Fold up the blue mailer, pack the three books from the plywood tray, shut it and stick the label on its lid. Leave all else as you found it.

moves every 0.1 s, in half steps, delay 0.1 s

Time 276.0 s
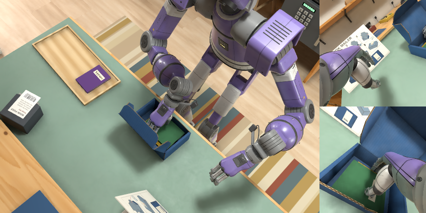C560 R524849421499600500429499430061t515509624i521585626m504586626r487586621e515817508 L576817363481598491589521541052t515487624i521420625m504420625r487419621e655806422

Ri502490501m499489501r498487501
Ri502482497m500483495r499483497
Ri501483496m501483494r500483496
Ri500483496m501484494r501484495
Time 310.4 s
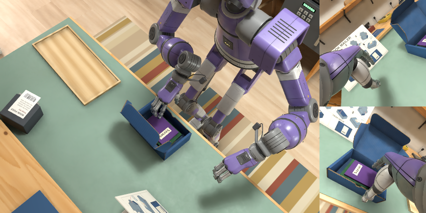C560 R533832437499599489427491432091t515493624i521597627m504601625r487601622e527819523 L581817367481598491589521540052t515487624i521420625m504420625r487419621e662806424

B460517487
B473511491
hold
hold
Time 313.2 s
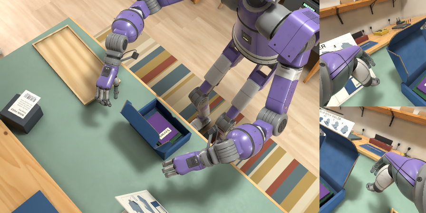C560 R474820437514592464450475417036t515523624i521574625m504573625r487575622e509791542 L533821371466592518588525541040t515481624i521426626m504425625r487425621e627808413

hold
hold
hold
R502502500 L500500498
R502504500
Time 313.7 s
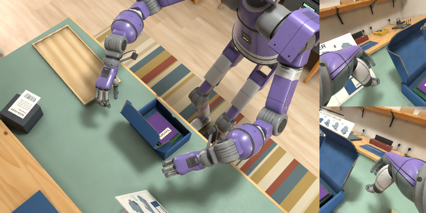C560 R474821437514592463450475417040t515520624i521574626m504574625r487575622e509791542 L533821372466592518588525541040t515481624i521426626m504425625r487425621e627808413

L500500498
hold
hold
hold
R520498480502500500500 L484498524
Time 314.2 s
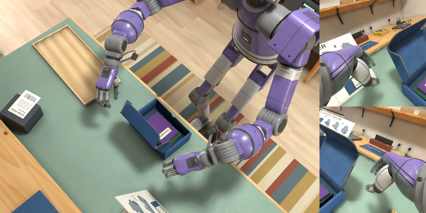C560 R475821437514592463450475417040t515520624i521574626m504574625r487575622e510792542 L533821371465592518588525541040t515481624i521426626m504425625r487425621e627808412

R542496462 L466498546
R552496454 L458498556500500498500
R548498458 L462498552
R542498462 L466496544
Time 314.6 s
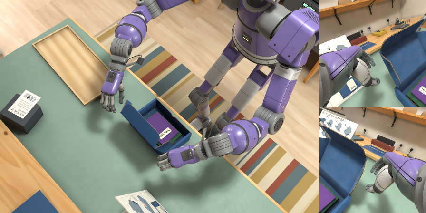C560 R482821430514592464450476417040t515520624i521574626m504574625r487575622e511794538 L528820379466592518588524541040t515481624i521426626m504425625r487425621e624809415

R536498470498500500500 L474498538500500502500
R532498494488500506500 L496498532494500514500
R532498516474500514500 L520498532488500528500
R532496528468500520500 L532498530484500534500
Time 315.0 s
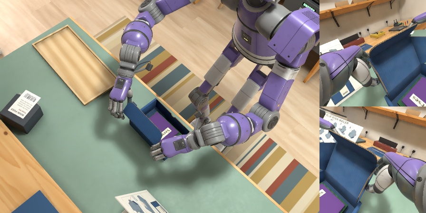C560 R489820425513591461450472418041t514519624i521575626m504574625r487575622e513797535 L523820387463591516587528541040t514481624i521426626m504425625r487425621e622812420

R534498530466498520500 L534498532484500534500
R536500532472500514500t502500500 L536500532488500528500
R540502536480500510500 L538502536490500522500t502499500
R542504538488500508500 L540504538494500512500e552512546
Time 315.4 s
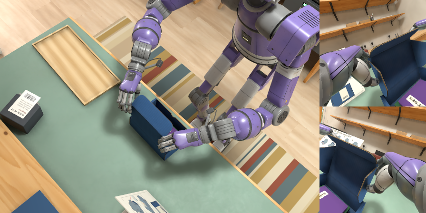C560 R496819430501581442456449427041t514519624i521575626m504574625r487575622e522804548 L529819393443582507578551536040t514481624i521426626m504425625r487425621e637818430

R542508540494500504500 L542510540498500506500e548508544
R542516538t501501500 L542516540e550506540
R540522536 L540524536e548502534
R536532532i501499499 L536532532t501500500i500501499e546500532
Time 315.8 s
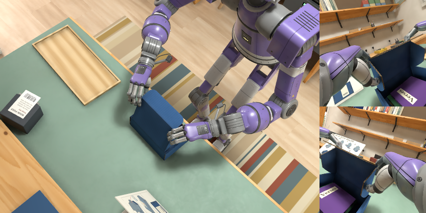C560 R505821438499578437458443430041t515519624i521575626m504574625r487575622e531807558 L538820401437578505574557535040t515481624i521425626m504425625r487425621e648820440

R532540530 L532540530e544496530
R528546526 L528546526e540494526
R524546522i500498500 L524544520e536492520
R514532514500500500500t499500500 L516532512t499500500e522494510
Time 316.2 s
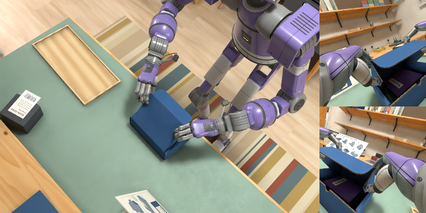C560 R512828444499578437458443430041t515519624i522575625m504574625r487575622e539808564 L545828408437578505574557535040t515481624i521425625m504425625r487425621e657820446

Ri499497500 Li499502500e508498502
hold
Rm500499500
Ri500498500
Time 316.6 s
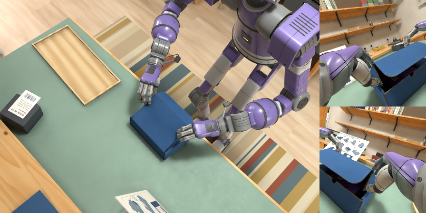C560 R514832446499578437458443430040t514519624i521574625m504575625r487575622e541809566 L547832409438578505574557535040t514481624i521426625m504425625r487425621e660819447

Lt501500500
Rt501500500
R498500500
hold
Li501501501
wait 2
R494502496498500502500t500495500i499505501m500505500r500505500 L504488484i500501500
R488504492494500504500t500494500i499506501 L510474472
